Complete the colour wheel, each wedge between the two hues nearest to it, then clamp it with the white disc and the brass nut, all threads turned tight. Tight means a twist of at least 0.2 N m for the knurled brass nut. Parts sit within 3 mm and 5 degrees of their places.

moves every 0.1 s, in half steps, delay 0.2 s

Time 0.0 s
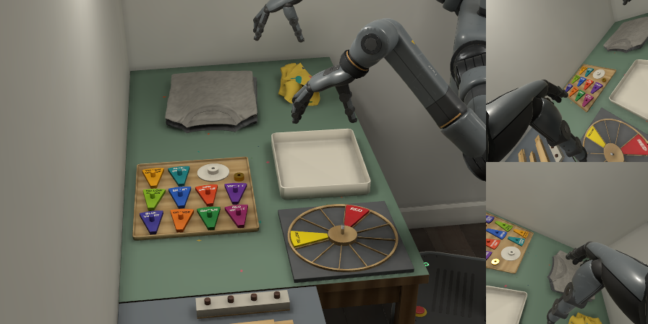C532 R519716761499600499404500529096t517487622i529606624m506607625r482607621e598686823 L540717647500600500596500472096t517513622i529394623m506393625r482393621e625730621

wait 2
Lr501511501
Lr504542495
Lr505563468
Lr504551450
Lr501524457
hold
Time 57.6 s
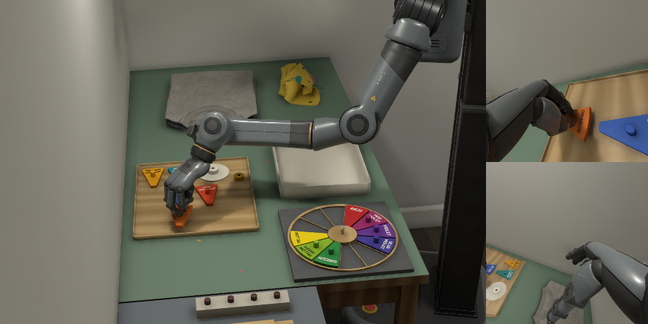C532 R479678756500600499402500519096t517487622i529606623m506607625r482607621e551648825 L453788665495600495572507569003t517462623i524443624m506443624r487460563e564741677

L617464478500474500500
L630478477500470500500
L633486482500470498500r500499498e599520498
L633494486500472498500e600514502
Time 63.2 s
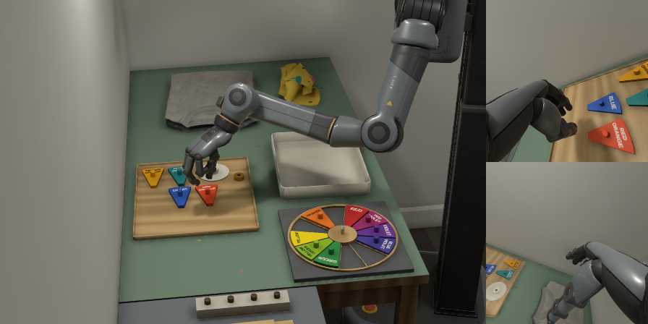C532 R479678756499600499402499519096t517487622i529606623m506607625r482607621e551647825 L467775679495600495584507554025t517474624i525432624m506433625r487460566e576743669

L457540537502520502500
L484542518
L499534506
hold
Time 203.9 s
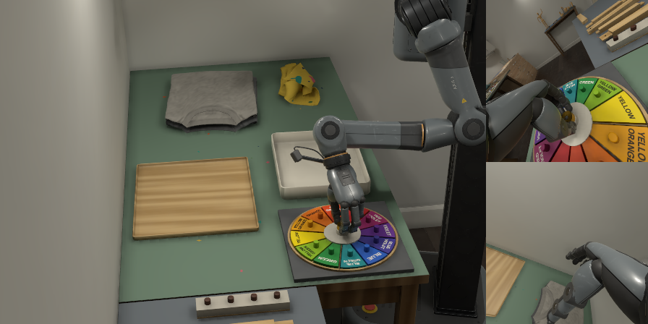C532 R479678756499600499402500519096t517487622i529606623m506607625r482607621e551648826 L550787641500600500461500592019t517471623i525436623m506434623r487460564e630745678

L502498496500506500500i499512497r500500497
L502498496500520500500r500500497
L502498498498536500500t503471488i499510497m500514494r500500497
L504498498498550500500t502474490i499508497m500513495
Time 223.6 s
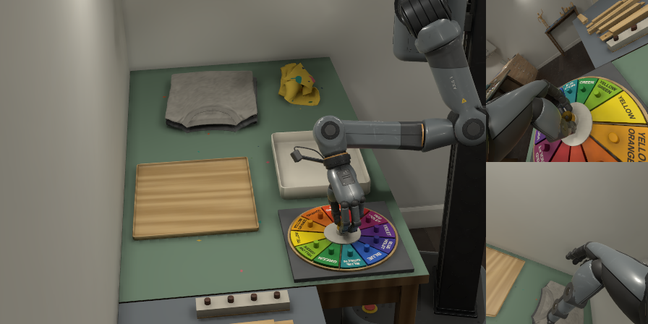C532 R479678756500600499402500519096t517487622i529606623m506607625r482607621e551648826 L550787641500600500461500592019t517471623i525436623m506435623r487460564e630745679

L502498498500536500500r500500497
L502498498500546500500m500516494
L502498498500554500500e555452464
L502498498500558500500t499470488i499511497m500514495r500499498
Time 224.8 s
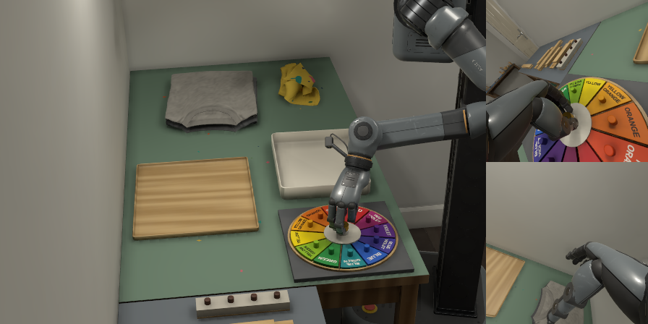C532 R478678756500600499402500519096t517487622i529606623m506607625r482607621e551648826 L550787641500600500546500589014t523468622i525439623m506435624r486458557e651722663

Lt491480492i500507498m500514494
hold
Lt496489496i500502499m500508497
Lt502500500i500498500m500501500
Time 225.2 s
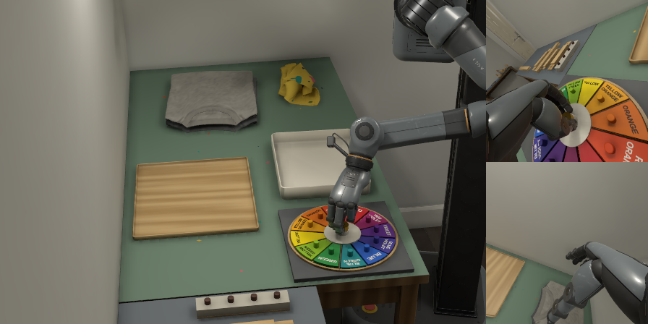C532 R478678756500600499402500519096t517487622i529606623m506607625r482607621e551648826 L550787641500600500547500588015t520468622i525440623m506434624r486457557e651721663

Lt502501500i500497501m500499500
Lt500502500i500497501m500499500
Lt499502500i500497501m500498500
Lt499502500i500497500m500498500
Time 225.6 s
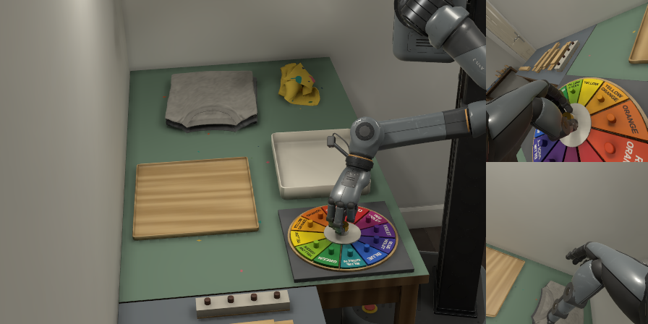C532 R479678756500600499402500519096t517487622i529606623m506607625r482607621e551647826 L550787641500600500548500588017t523469623i525438623m506433625r486457557e651721663

L504500498t497510500i501489500m500492500r500501504
Lt495514500i501485500m500492500r500502506
Lt494513500i501489501r500502507
R500498502 Lt497505501i500497501r500501505
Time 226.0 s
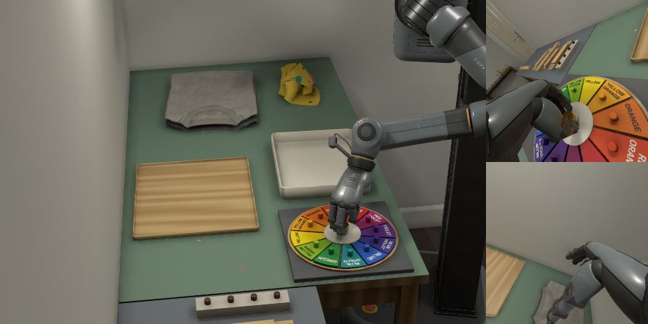C532 R479678756499600499402500519096t517487622i529606623m506607625r482607621e551648825 L551787641500600500547500588027t522474623i525432624m506429625r487458557e652721663

L498500502t499500501r500500504
hold
L500490500t500498500
L502474500r500500501
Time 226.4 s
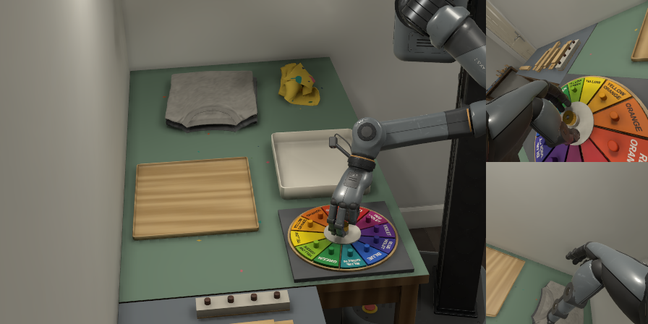C532 R479678756499600499402500519096t517487622i529606623m506607625r482607621e551647826 L551787641500600500547500588046t517485624i526423625m506423625r487460565e652721663

L502454500500496500500
R500500498 L500436498500486500500e500496496
L500436498500480500500e492504497
L500446500500478500500e488514499
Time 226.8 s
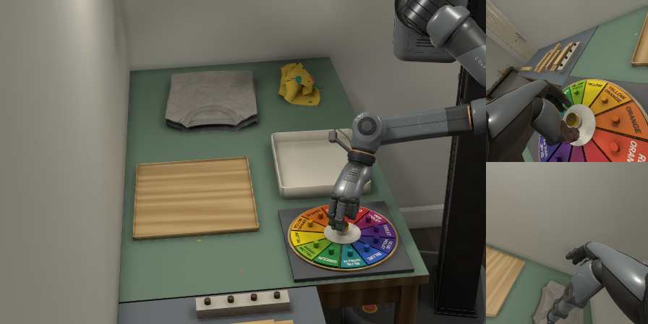C532 R479678756499600499402500519096t517487622i529606623m506607625r482607621e551647826 L551784641500600500547500588044t517483624i526423625m506423625r487460566e652720663

L500456500500478500500
L500458500500478500500
L500460500500478498500
L500462500500474498500
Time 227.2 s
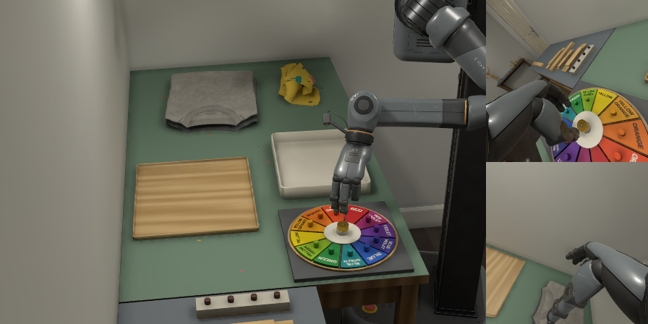C532 R479678756499600499402500519096t517487622i529606623m506607625r482607621e551648825 L551770641499600500532500595044t517483624i526423625m506423625r487460567e650722663

L498466500500476500500
L498474500498482500500e473528507
L500486500498488500500e481522510
hold
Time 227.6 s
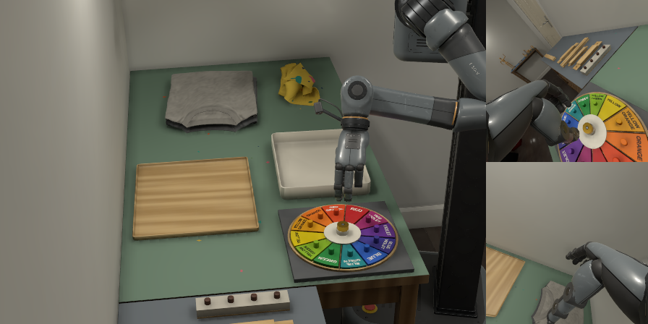C532 R479678756499600499402500519096t517487622i529606623m506607625r482607621e551647825 L551762641500600500515500599044t517483624i526423625m506423625r487460567e645728663

hold
R502500500 L500500500
hold
hold
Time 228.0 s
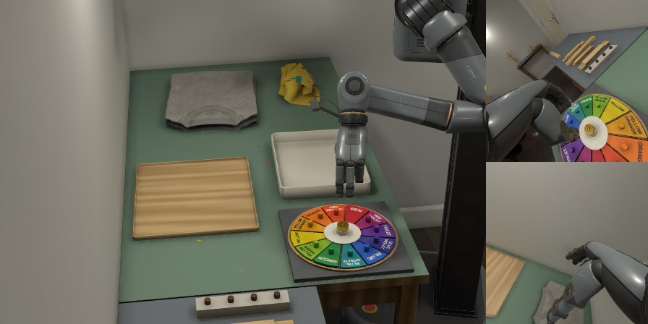C532 R479678756499600499402500519096t517487622i529606623m506607625r482607621e551648825 L551760641500600499509501600044t517483624i526423625m506423625r487460567e642731664

hold
hold
hold
hold
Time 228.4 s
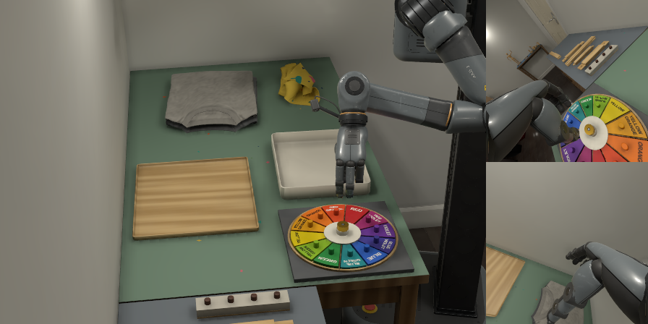C532 R479678756499600499402500519096t517487622i529606623m506607625r482607621e551648825 L551760641500600499509501600044t517483624i526423625m506423625r487460567e642731664

hold
hold
hold
hold
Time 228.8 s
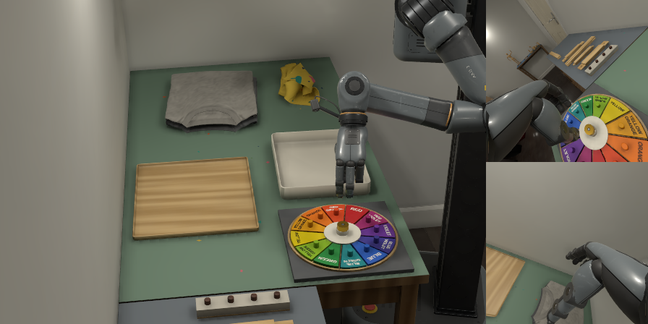C532 R479678756499600499402500519096t517487622i529606623m506607625r482607621e551648825 L551760641500600499509501600044t517483624i526423625m506423625r487460567e642731664

done
